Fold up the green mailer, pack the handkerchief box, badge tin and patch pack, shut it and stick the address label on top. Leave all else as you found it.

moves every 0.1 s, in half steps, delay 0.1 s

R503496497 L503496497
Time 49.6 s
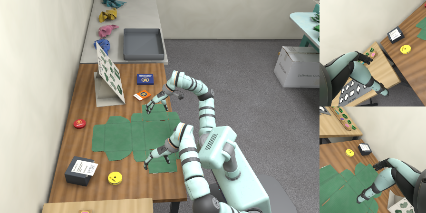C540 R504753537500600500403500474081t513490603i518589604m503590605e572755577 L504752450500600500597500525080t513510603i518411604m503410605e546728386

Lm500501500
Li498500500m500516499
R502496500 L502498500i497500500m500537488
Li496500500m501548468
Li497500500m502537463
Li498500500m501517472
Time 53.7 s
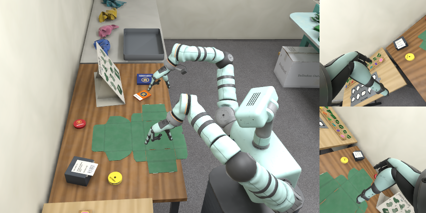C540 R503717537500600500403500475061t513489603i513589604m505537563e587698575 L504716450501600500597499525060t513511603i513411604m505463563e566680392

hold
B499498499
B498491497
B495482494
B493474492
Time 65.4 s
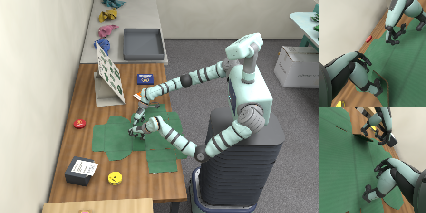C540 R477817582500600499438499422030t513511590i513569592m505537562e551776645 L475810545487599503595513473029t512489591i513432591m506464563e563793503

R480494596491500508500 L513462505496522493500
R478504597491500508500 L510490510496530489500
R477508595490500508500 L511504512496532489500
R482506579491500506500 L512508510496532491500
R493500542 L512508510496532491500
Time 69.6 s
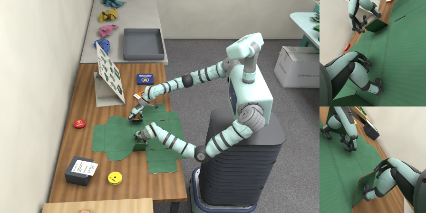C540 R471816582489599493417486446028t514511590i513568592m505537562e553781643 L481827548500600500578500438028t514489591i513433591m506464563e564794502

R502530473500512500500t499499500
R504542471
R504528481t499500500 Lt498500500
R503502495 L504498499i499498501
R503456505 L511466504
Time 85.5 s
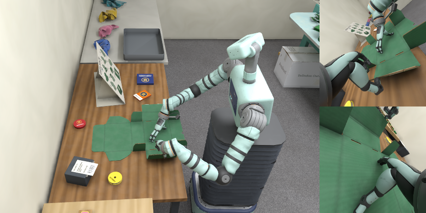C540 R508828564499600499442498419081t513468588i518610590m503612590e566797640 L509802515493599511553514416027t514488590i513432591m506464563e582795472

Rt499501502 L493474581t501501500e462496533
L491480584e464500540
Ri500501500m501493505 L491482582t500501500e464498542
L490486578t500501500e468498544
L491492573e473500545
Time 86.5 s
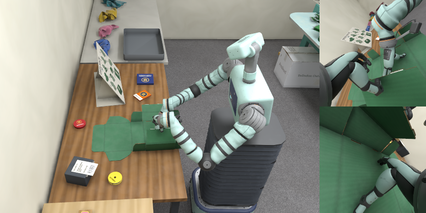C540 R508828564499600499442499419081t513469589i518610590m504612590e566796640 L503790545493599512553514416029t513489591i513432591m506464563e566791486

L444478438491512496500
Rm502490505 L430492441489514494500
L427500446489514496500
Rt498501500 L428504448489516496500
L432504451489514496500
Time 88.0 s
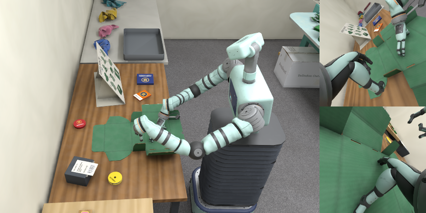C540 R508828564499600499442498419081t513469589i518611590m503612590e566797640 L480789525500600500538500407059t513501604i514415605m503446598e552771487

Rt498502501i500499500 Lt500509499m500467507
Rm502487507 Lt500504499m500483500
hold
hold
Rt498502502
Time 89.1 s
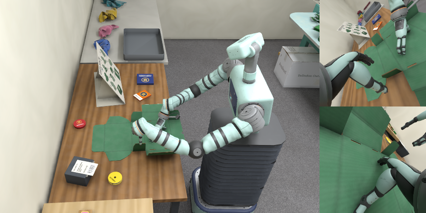C540 R508828564499600498442498419081t513469588i518610590m503612590e566797640 L477800528500600500538500407061t513498605i518427605m503422605e552774493

L495566507t500488500i500512500m500512500
Rm502485507 L500554502t500486500i500511500m500512500
L502530500t500489500i500505500m500512500
Lt500497500i500504500m500505500
Lt500497500m500505500
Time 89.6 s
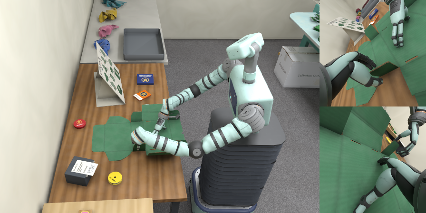C540 R508828564499600499442498419081t513469589i518610590m504611591e566797640 L476812529500600500538500407031t513483605i518439605m503438606e553778495

L500498502t500497500i500505500m500506500
Rt498502501 Lt500496500i500505500
Lt500495500i500505500m500506500
Lt500495500i500506500m500506500
Rm501486506 Lt500495500i500506500m500506500
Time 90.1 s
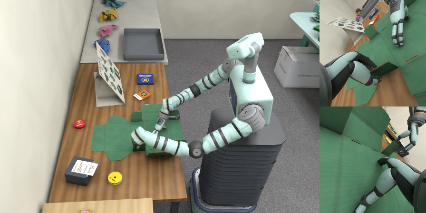C540 R508828564499600498442498419081t513469589i518610590m504610591e566797640 L476812529500600500538500407020t513479605i518446605m503446606e553778495

Lt500495500i500506500m500506500
Rt497502502 Lt500495500i500506500m500506500
Lt499495500i500506500m500506500
Lt499495500i500506500m500506500
Lt500494500i500505500
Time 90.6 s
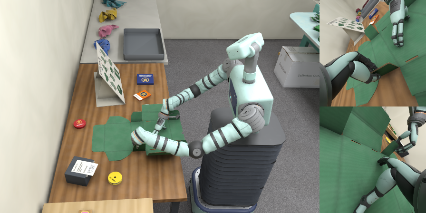C540 R508828564499600498442498419081t513469589i518610590m504610591e566797640 L476812529500600500538500407005t513472605i518454606m503454606e553778495

Lt501495498i499503498m500502498
Rt498502502m501487507 Lt501490496i499505497m501504497
Lt502486494i499506496m501506496
hold
L502494502i500506498m500507497
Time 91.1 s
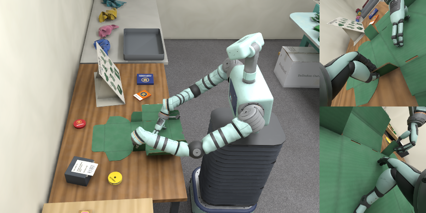C540 R508828564499600498442498419081t513469589i518610590m504610591e566797641 L476812529500600500538500407000t513469604i517459604m504455606e553778495

Rm501487506 L508488509
L517482515t501488496
L525478513
L532478507
Rm500488506 L542482505
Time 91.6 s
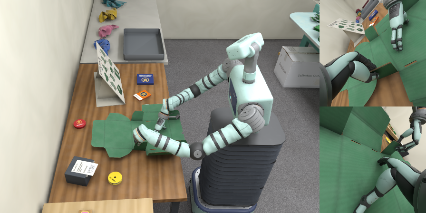C540 R508828564499600498442498418081t513469589i518610590m504610591e566797641 L480809532499600500538500407000t511469604i518459604m503455606e556781493

L548484504t504488496
Rm498489506 L548488506
L549496508
Rm497490506 L549504508
L548512506t507488496
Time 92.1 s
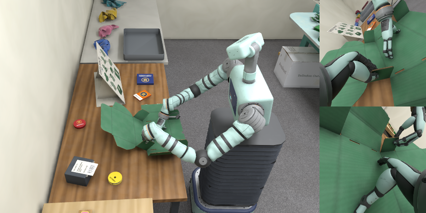C540 R508828564498600498443497418081t512469589i518610590m506609591e566797641 L493807533499600499538500408000t510469604i518459604m503455605e564788486

Rt499502502 L546522505e533530493
Rm496490506 L542528505e534532497
L536532505e532528497
Rm496491506 L521526502t505492497i499504498m501504498
Rm496491505 L489498498t501498500i500501500m500501500
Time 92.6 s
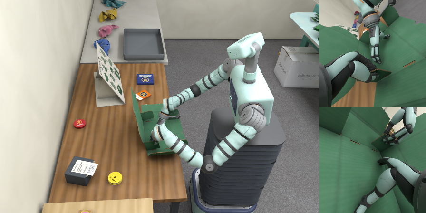C540 R508828564498600498443497418081t512469589i518610590m504610591e566796641 L504812535499600500538500407000t511469604i518459604m503455605e572795485

L462472496t499501500i500499500m500499500
Rt500502502 L456462493t499501500i500498500m499499500
L470454494t500502500i500497500m500498500
Rt500502502 L506428499t501502500i500497500m500498500
Rm496492505 L544418505t501507500i501490501m500492500
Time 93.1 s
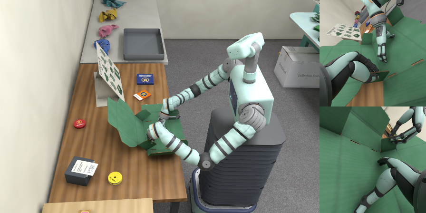C540 R508828564498600498443497418081t512469589i518610590m504609591e566797641 L497803533500600500538500407003t510471604i518457604m503453606e564786483

L577444508t502512500i500485501m500487500e521500463
Rt500501501m495493504 L599476512i500485500m500489499e539518461
L607494512t502506500i499490500m500492499e549522459
Rt501501501 L611502513e551520461
L611502513e550518465
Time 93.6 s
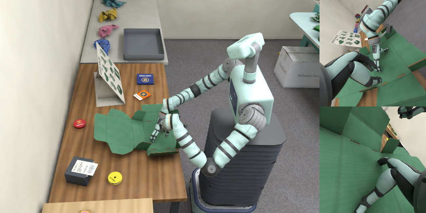C540 R508828564498600498443497418081t512469589i518610590m504610591e566797641 L521793536499600499538500408029t512482604i518440605m503440605e574789472

L605512512e551520473
Rm495493504 L586542510e565538488
L561558507e568548504
Rm495494504 L530538506e542530505
hold
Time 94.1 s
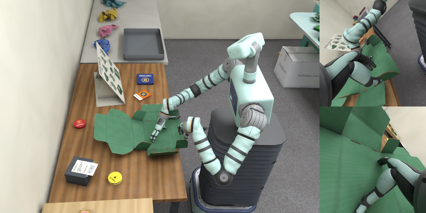C540 R509828564498600498444498418081t512469589i518610590m503610591e566797641 L544802539499600500538500408030t513483604i518440605m503439605e589798470

hold
Rt501501502m496494504 L500498500
L502504500t500496500i500503500m501503500
Rm497494504 L502522502t500495500i500504500m501504500
Rm498494504 L505538505i500504500
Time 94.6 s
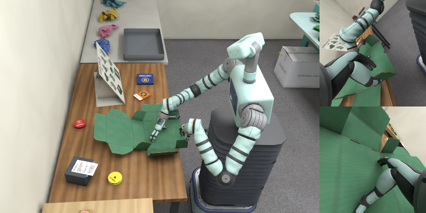C540 R508828564499600498443498418081t513469589i518610590m501610591e566796641 L544803539500600500538500407028t513481604i518441605m503440605e591799470

Rm499494504 L507542505t500496500i500504500m500504500
L505538503t500498500i500501500m500500501e533526520
Rt500501501m500494504 L503520503t500501500
Rm501494504 L500504502t500499500i500501500m499500500
Lt500494499i500505499m500503499
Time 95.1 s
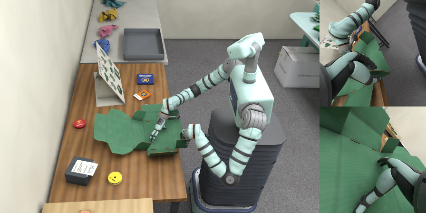C540 R508828564499600498443498418081t513469589i518610590m500611591e566796640 L545812540500600500538500407021t513477604i518444605m504443606e597804474

Rm502494504 Lt500498500i500503500m500504500
Rt500501501 Lt500496500i500504500m500505500
Rm502494504 Li500503501m500504501
Rm503494504 Lt500497500i500504500m500505500
Lt500497500i500505500m500505500
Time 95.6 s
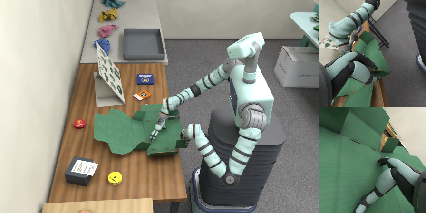C540 R508828564499600498442498418081t514469589i518610590m502611591e566796640 L545812540500600500538500407011t513473604i518449606m503448606e597804474

Lt500497501i500506500m500506500
Rm503494504 Lt500497500i500505500m500506500
Rt499501501 Lt500496500i500505500m500506500
Lt500498499i500502499m500501499
Rm503494504 Lt501492498i500504498m500502498
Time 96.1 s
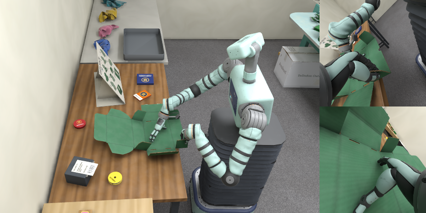C540 R508828565499600498442498419081t514469589i518610590m502611591e566796641 L545812540500600500538500407002t513471605i518456606m503455606e597804474

Lt501487495i499507496m500504497
Rm504494504 Lt501485494i499506496
L498496500t502484495i499505497m501506498
L490490502t502485495i500507497
L482484502i500508497m501507497
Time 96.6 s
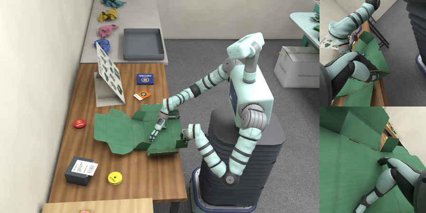C540 R508828565499600498442498419081t514469589i518610590m503611591e566797641 L545812540500600500538500407000t512468604i517458605m503454606e596804474

L473482498t502487495
L466482495
Rm504493504 L459482492
L453486492e469490509
L449492490e472494514
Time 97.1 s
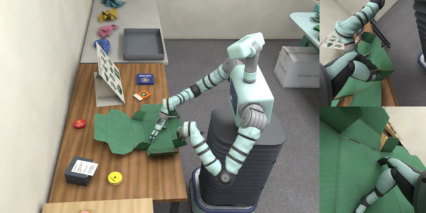C540 R508828565499600499442498419081t513469589i518610590m503611590e566796640 L537808539500600500538500407000t514468604i519459605m504455606e587800474

Rt500502500 L447498491
Rm505493504 L449506492
L451514492
Rt502501501 L455520491
L459524492
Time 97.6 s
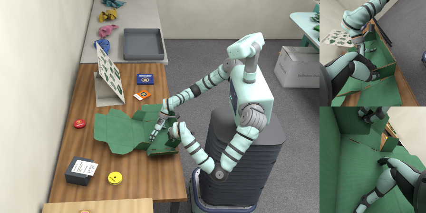C540 R508828565499600498442498419081t514469588i518610590m503611590e566797640 L523809537500600500538500407000t513468604i519459605m504455606e581798477

Rt503501501 L464528493e497512523
Rm504493505 L474524495
L487514497
hold
Rm504492505
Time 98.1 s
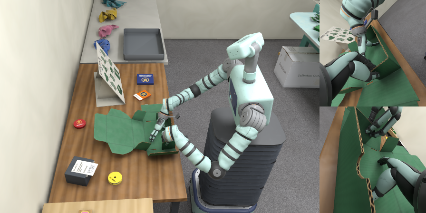C540 R508828565499600498442498419081t515469588i518610590m504611590e566797640 L517813536500600500538500407000t514468604i519459605m504455606e580799481

Rt503501501
R502500500t499504505i500496503m501492505
R504462501t499509509i500491508m499489509
R506422507504498499500t498512510i500489509m498487510
R503400516506490507500i500488508m498489508e470466515
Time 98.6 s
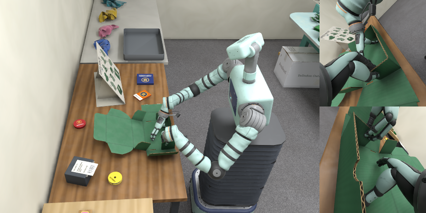C540 R508820565499600500443499418081t513476596i518603596m504602598e563794642 L517813536500600500538500407000t513468604i519459605m504455606e580799481

R501402524509482512500t499506503i500487508m499488507e469462519
R495414534512478516500t500504502i500487507m500487505e471458527
R486430542512476518500t500505502i500488505m500488503e478460529
R478454541512476520500t500506503i500487502m500489501
R472476543512478520500t500507504i500490501m500488500
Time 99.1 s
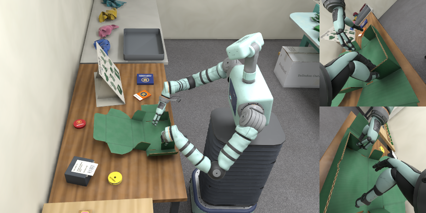C540 R505799575482598508460500408081t513485601i518583606m504584605e557784649 L517813536500600500538500407000t513468604i518459605m504455606e580799481

R468490544512478520500t500508504i500489500m500488500
R465494546513478522500t500510503i500489500m500488500
R463496547513478522500t500511502i500489500m500488500
R463498547513478522500t500511501i500490500m500495500 Lt503486495i498507497m500508496
R465498546513476522500t500510500i500496500m500495500
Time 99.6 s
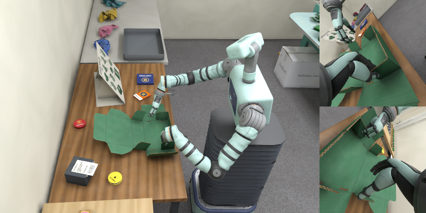C540 R493798589459590513482506402053t513501605i518566606m504567605e558781656 L517813536500600500538500407000t513468604i518459605m504455606e580799481

R470496541510480520500t500507499i500496500m500497500
R483498524506490511500t500508499
Rt500509500m500498500
Rt500501500i500498500m500498500
Rt501511499i500491498m500495499
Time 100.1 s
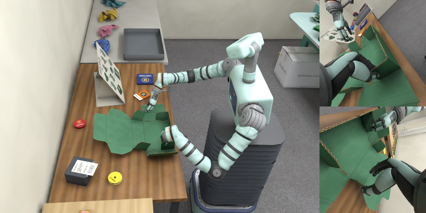C540 R489798593452587513489509401040t513510605i518563606m504563605e559781659 L517813536500600500538500407000t512468604i517458605m503455606e580799481

Rt500502500i500500499m499500500
Ri500502500m500501500
Rt499500500
R502498498
hold
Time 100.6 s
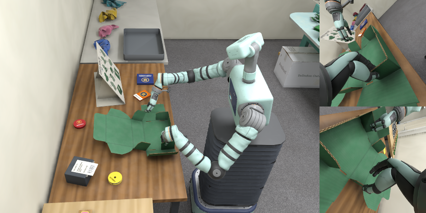C540 R489798593452587513489509401036t513514605i518563605m504563605e559781659 L517813536500600500538500407000t512468604i517458605m503455606e580799481

Rt500501500
hold
R500498500t500502500i500499500m500499500
R494510501t500506500i500495500m500495500
R484526503
R479534507t500505500i500495500m500495500
R479536507i500498500m500499500e505518485
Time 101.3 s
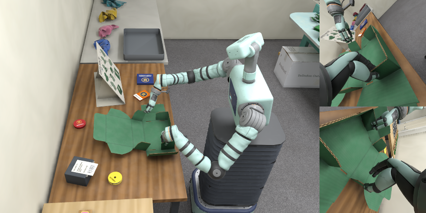C540 R486803594452587513489509401025t513520605i518558605m504558605e559782657 L517813536500600500538500407000t512468604i517458605m503455606e580799481

R479538507t500499500
R480536504t500503500i500498500m500499500
R486524503t500501500i500499500m500499500
Rt500501500
hold
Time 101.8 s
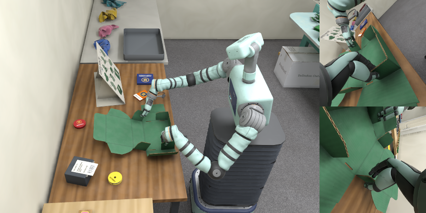C540 R482811595452587513489509401022t513522605i517556605m504557605e560785654 L517813536500600500538500407000t512468604i517458605m503455606e580799480

Rt500501500i500499500m500499500
Rt500505500i500495500m500495500
hold
Rt500505500i500495500m500495500
Rt500505500i500495500m500495500
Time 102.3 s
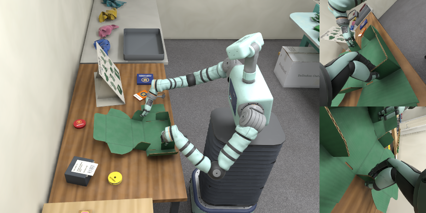C540 R482811595452587513489509401013t513527605i517552605m504552605e560785654 L517813536500600500538500407000t512468604i517458605m503455606e580799481

Rt500505500i500495500m500495500
Rt500505500i500495500m500495500
Rt500505500i500494500m500495500
Rt500505500i500494500m500495500
Rt500505498i500497499m500499499
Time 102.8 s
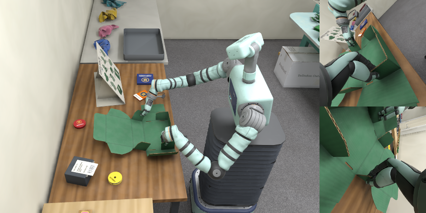C540 R482811595452587513489509401002t513531605i518545606m504547606e560785654 L517813536500600500538500407000t512468604i517458605m503455606e580799481

Rt501510496i500495497m500497498
Rt502514494i499493496m500495497
Rm500495497 Li500506497m501508495
R510500500498496500500i499493496
R526502497494492501500
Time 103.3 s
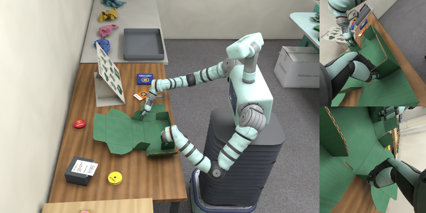C540 R482811594451587512490508401000t513534604i517545605m503547605e560785655 L517814536500600500538500407000t512468604i517458605m504455605e580799481

R534506497494492501500t502511496
R533510503494490501500
R532516505494488499500
R530520506494488499500
R528524504494488499500
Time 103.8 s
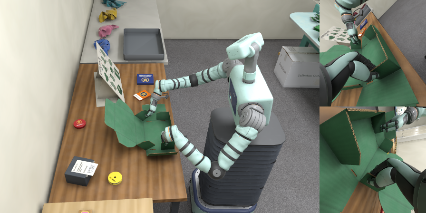C540 R491814595449586502500502400000t512534604i517544605m503546604e567790660 L517814536500600500538500407000t512468604i517458605m504455605e580799481

R526528505493488497500
R522530506493488497500
R517532504494488499500
R513526503497492507500
R511516502500498518500
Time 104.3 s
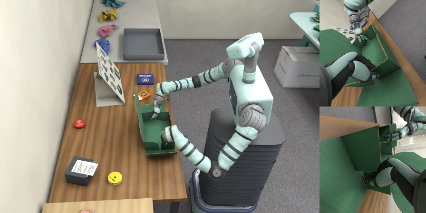C540 R496820595448585492510497401000t512534604i517545605m503546604e573794662 L517814536500600500538500407000t512468604i517458605m504455605e580799481

R508510500499502525500
R508508500500502527500e541532493 Lt504488496i500505498m500508496
R508506500500502518500 Lt502494498i500502499m500504498
Lt500501500i500499500m500499500
R504504499500500502500
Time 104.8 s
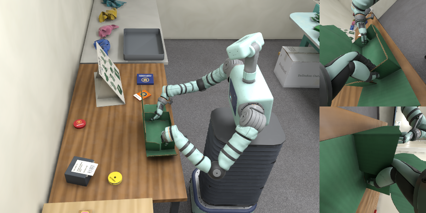C540 R497821595434575492509498400000t511534604i517545605m503546604e580799662 L517814536500600500538500407000t513469604i518458605m504454606e580799481

Lt500502500i500498500m500498500
Lt500502500i500498500m500498500
Rt504511496m500497499 Lt500504500i500496500m500496500
Lt500509500i500488500m500491500
Lt500507500
